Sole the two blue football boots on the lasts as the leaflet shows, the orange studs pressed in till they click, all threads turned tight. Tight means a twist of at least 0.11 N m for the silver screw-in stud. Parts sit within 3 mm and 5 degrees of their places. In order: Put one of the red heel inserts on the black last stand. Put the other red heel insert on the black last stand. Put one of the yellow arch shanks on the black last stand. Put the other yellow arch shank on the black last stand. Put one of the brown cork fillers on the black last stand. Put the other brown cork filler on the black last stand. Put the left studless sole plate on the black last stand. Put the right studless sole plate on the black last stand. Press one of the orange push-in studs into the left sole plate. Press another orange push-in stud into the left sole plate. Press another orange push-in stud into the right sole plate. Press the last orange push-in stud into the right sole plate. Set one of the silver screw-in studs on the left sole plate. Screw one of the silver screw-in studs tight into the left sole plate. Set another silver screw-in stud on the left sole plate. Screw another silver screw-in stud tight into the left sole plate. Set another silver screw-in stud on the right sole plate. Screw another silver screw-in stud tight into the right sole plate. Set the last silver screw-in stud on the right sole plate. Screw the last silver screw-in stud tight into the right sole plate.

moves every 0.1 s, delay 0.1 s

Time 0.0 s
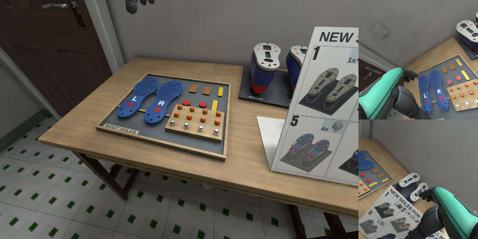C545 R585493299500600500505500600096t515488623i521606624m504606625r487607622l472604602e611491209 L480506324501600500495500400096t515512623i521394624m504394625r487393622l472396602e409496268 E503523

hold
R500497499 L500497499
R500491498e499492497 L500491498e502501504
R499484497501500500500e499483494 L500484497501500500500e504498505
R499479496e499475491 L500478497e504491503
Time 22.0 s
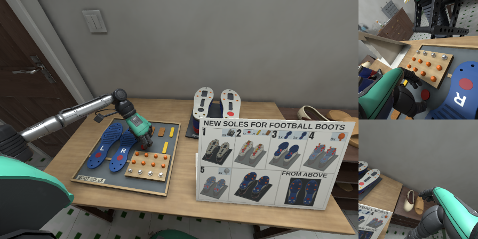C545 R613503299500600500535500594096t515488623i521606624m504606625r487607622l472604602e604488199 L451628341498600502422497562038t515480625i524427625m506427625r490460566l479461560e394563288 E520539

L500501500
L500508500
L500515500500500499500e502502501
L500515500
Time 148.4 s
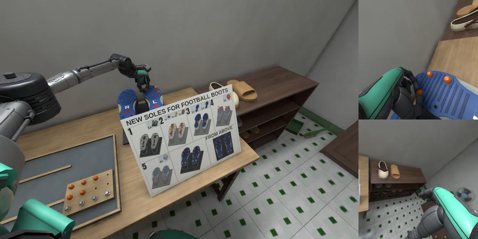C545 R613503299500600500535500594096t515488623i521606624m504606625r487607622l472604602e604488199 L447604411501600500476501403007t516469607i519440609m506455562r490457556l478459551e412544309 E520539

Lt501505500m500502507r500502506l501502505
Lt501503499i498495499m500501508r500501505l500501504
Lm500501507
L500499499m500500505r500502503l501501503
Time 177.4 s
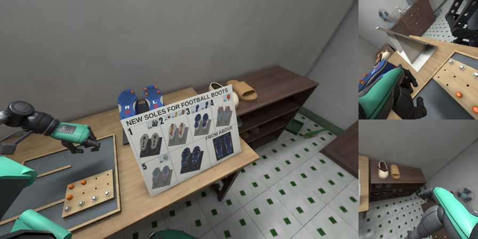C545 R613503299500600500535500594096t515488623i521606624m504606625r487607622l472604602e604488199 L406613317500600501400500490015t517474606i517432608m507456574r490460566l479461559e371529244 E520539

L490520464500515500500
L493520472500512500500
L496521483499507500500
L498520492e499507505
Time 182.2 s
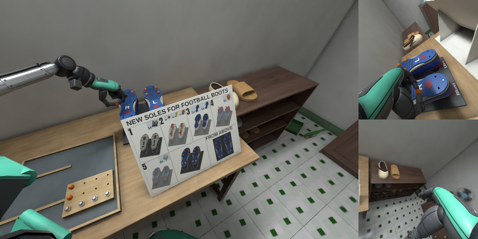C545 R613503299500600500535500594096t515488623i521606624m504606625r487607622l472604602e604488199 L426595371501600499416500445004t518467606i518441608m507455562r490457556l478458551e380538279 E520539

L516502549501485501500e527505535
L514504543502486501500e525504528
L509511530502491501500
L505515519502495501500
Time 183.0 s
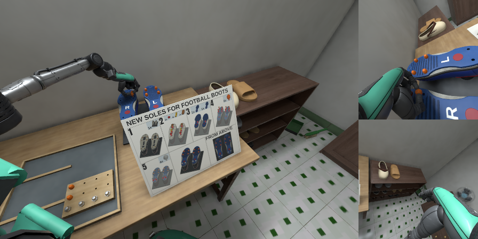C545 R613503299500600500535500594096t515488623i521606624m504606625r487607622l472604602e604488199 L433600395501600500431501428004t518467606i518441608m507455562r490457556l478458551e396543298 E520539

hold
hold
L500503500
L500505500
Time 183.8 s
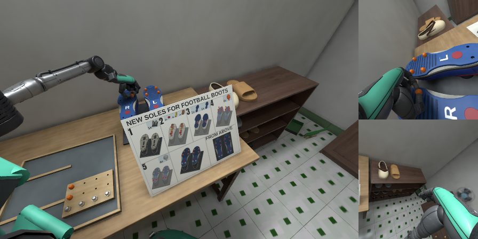C545 R613503299500600500535500594096t515488623i521606624m504606625r487607622l472604602e604488199 L433603395500600500431500428004t518467606i518441608m507455562r490457556l478458551e396544298 E520539

hold
L500502500
L500504500
L500505500
L499504500
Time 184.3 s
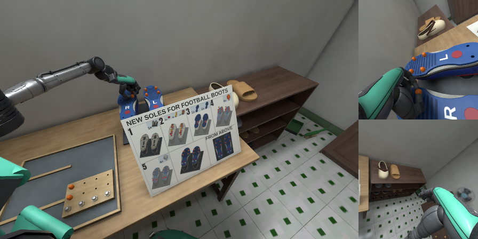C545 R613503299500600500535500594096t515488623i521606624m504606625r487607622l472604602e604489199 L433604395500600500431501428004t518467606i518441608m507455562r490457556l478458551e396544298 E520539

hold
hold
L500500500
hold
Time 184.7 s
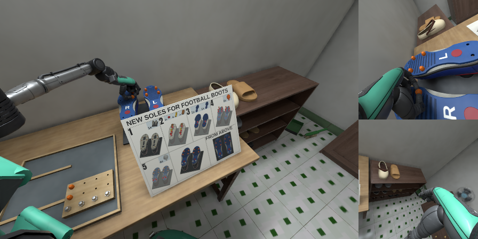C545 R613503299500600500535500594096t515488623i521606624m504606625r487607622l472604602e604489199 L433605395500600500431501428004t518467606i518441608m507455562r490457556l478458551e397544298 E520539

L500500500t500494497i502509495m500500501r500500501l500500501
L500501500t500487493i503515491m500500502
L500503500t502481489i505520486
L500505500i504520486m499500500
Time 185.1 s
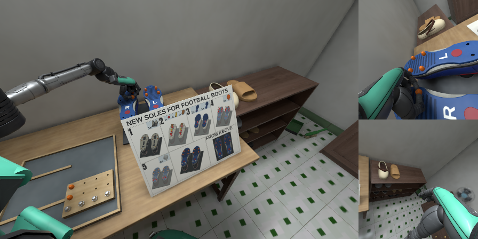C545 R613503299500600500535500594096t515488623i521606624m504606625r487607622l472604602e604489199 L433605395500600500431501428004t517467606i519441608m507455563r490457556l478458551e397545298 E520539

L500507500t503480488i504522485m500500499
L499509500r500500499l501500499
L499512500
L499513500
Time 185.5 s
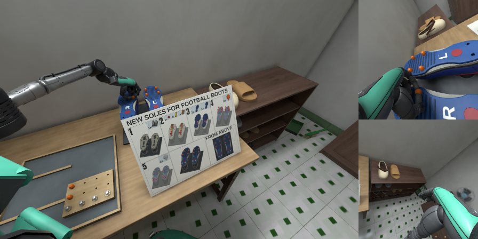C545 R613503299500600500535500594096t515488623i521606624m504606625r487607622l472604602e604489199 L433606395501600501431501427004t517467606i518441608m507455563r490457557l478458551e397545299 E520539

L500514500
hold
Lt503481490i504521487
L499510500t503483492i504519489
L499506500t502485493i503517490
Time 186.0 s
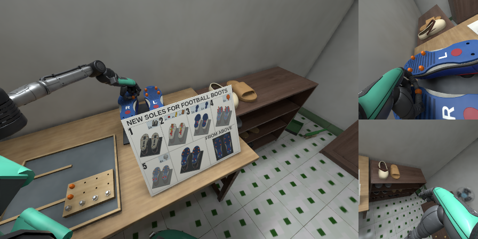C545 R613503299500600500535500594096t515488623i521606624m504606625r487607622l472604602e604489200 L433606396501600502431502427004t517467605i519441608m507455563r490457556l478458551e397545299 E520539

L499502500t502486493i503516491
L500499501t502487494i503515492
L500498500t502488494i502514492
L500497500t502489494i502513492
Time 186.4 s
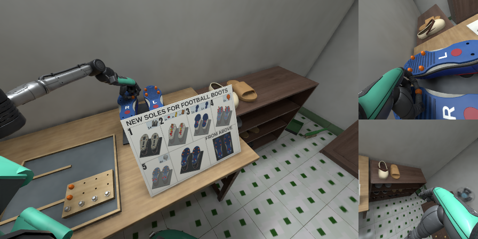C545 R613503299500600500535500594096t515488623i521606624m504606625r487607622l472604602e604488199 L433606395500600500431500428004t517467606i519441609m507455563r490457556l478458551e397545298 E520539

Lt501490495i500512493
Lt501491495i496510494
Lt502492495i498509494
Lt503493496i500509495
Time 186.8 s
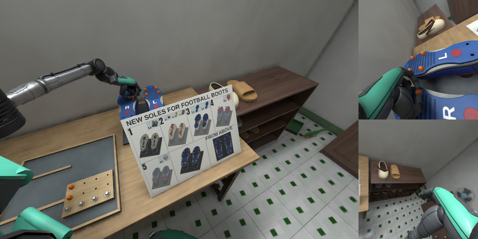C545 R613503299500600500535500594096t515488623i521606624m504606625r487607622l472604602e604488199 L433605394500600500431500428004t516467607i520441609m507455563r490457556l478458551e397545298 E520539

Lt502495497i500506496
Lt500498499i500502499
L499498500t499500500i501500500
Lt499502500i501499500
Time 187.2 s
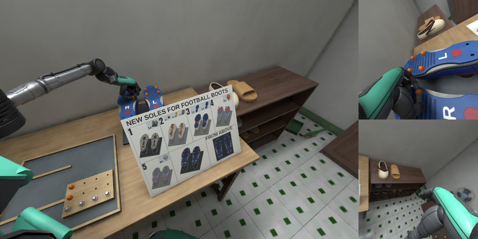C545 R613503299500600500535500594096t515488623i521606624m504606625r487607622l472604602e604488199 L433605395500600500431500428004t517467607i519441609m507455563r490457556l478458551e397545298 E520539

Lt499503500i500498500
Lt500503500i500497500
Lt500506501i499492499m500500502r500501501l500501501
Lt500505500i498492499m500501506r500501502
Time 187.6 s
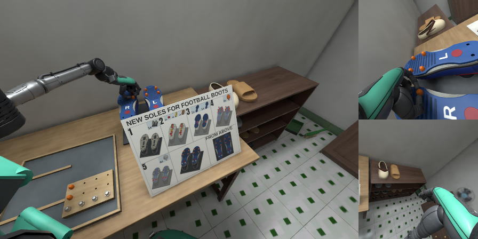C545 R613503299500600500535500594096t515488623i521606624m504606625r487607622l472604602e604489199 L433605395500600501431501428008t516470607i519439609m507455563r490457556l478458551e396545298 E520539

Lt500503500i498495499r500502506l500501504
Lt501500499m500500506r500501504l500501503
L500499500m499500506r500503504l501501506
L500491498i500500499r500502503
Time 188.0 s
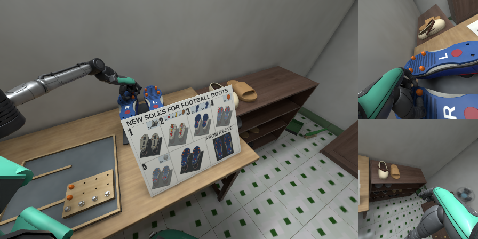C545 R613503299500600500535500594096t515488623i521606624m504606625r487607622l472604602e604489199 L433605395500600500431501428015t516474607i517432608m507456569r490459560l478460554e396545298 E520539

L500483494500501500500r500501503l501501504
L495483482500505500500m500500501r500500502l500500502
L490490469500508500500
L484496457500511500500r500499501l500500501
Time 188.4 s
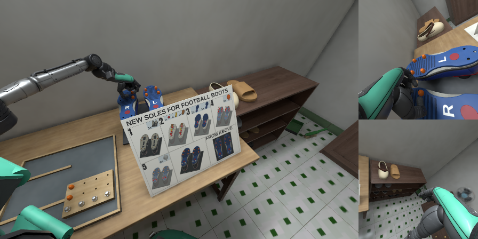C545 R613503299500600500535500594096t515488623i521606624m504606625r487607622l472604602e604488199 L432600391500600501429501430014t517474606i517432608m506456574r490461564l479461559e393543295 E520539

L482498449499513500500r500499501
L481500445499514500500r500499501
L481500445499514499500r500500501
L481500445499514499500r500500501
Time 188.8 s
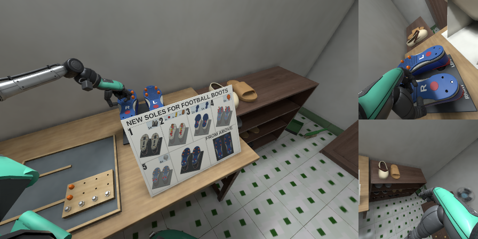C545 R613503299500600500535500594096t515488623i521606624m504606625r487607622l472604602e604489199 L425599371499600501418500443014t517473606i517432607m506456574r490460565l479461560e381539280 E520539

L481501445499514500500e483488460
L481505446499514500500e487491460
L481508447499514499500
L481512447499514499500
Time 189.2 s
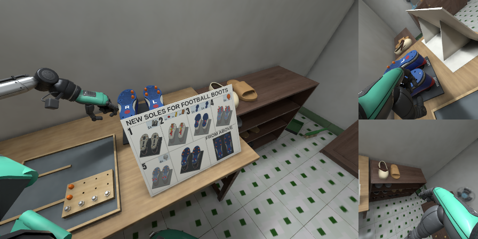C545 R613503299499600500535501594096t515488623i521606624m504606625r487607622l472604602e604488199 L417599348499600502408500461014t517473606i517432607m506456574r490460566l479461560e373533262 E520539

L482516447499514500500
L482518448499513500500
L482520449499513500500
L482520449499513500500
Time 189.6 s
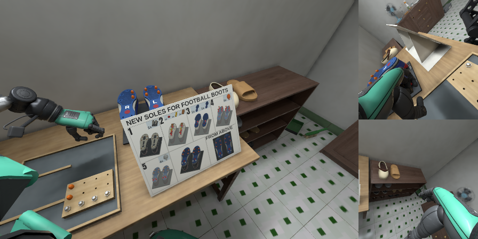C545 R613503299500600500535500594096t515488623i521606624m504606625r487607622l472604602e604488199 L409605326500600502402500480014t517473606i517432607m506456574r490460566l479461560e371529247 E520539

L482520449499513500500
L482520449499513500500e502497473
L483520450499513500500
L484521454499513500500
